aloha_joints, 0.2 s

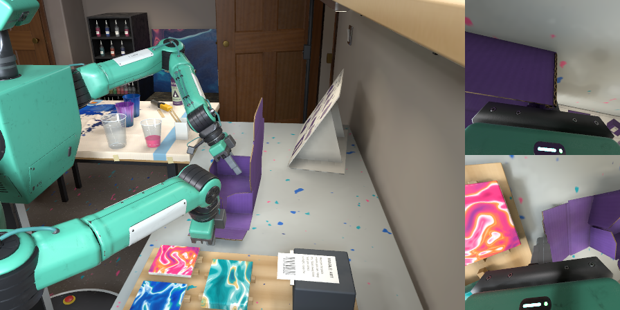R joints 80 43 -87 101 -86 69 -122, 586 -126 24, 1 38 -93, 3 93 38, 0. L joints 106 52 -124 118 52 -55 81, 609 257 25, 56 -2 -83, 1 100 -1, 10. Torso joints 576. Base. Camera 748 -879 598, -12 90 -41, 99 13 -2
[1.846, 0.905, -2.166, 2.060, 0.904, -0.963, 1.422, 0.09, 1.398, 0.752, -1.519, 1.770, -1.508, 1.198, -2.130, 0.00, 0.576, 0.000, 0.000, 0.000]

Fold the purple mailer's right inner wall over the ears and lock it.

[1.814, 0.888, -2.171, 2.046, 0.855, -0.967, 1.468, 0.06, 1.419, 0.722, -1.497, 1.764, -1.487, 1.208, -2.104, 0.18, 0.575, 0.000, 0.000, 0.000]
